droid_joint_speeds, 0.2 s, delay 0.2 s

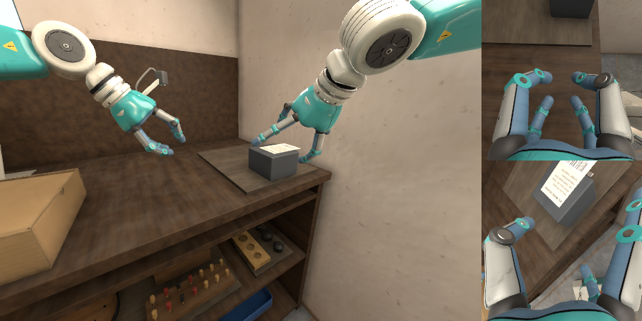R joints 83 58 -79 117 -130 63 69, 540 -153 154, 63 18 -76, -71 -27 -65, 91, tips 0 -54 123, 96 0 108, 0 50 123, -96 0 109. L joints 66 49 -53 92 -95 58 -56, 571 120 145, 30 -56 -77, -36 -81 46, 40, tips 0 27 123, 26 0 123, 0 -26 123, -26 0 123. Torso joints 376. Base. Head -5 21. Camera 170 -8 247, 93 -7 -35, -8 -100 0

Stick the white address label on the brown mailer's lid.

[0.02, -0.22, 0.08, -1.37, 1.56, -0.15, -2.33, 0.50, 0.000, 0.026, 0.000, 0.000, 0.000, 0.000, 0.000, -0.033, 0.000, 0.000, 0.000, 0.000, 0.00, -0.01, 0.00, -0.01, 0.00, 0.00, -0.01, 0.68, 0.000, 0.000, 0.000, 0.000, 0.000, 0.000, 0.000, 0.000, 0.000, 0.000, 0.000, 0.000, 0.000, 0.000, 0.000, 0.00, 0.00, 0.00]
